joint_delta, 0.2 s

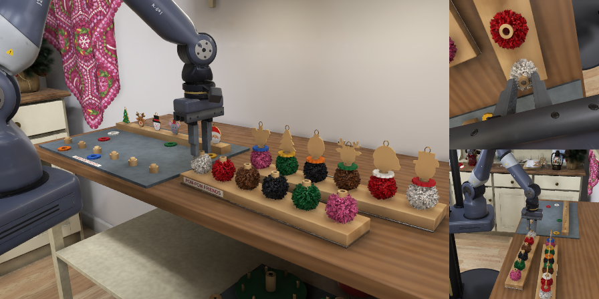R joints 37 36 99 0 46 -108, 385 -245 84, 0 1 -100, -94 33 0, 25. Torso joints 518. Base. Camera -386 -686 348, 86 42 -29, 43 -90 -3

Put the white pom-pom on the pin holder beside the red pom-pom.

R500501499501500499525 B500500500
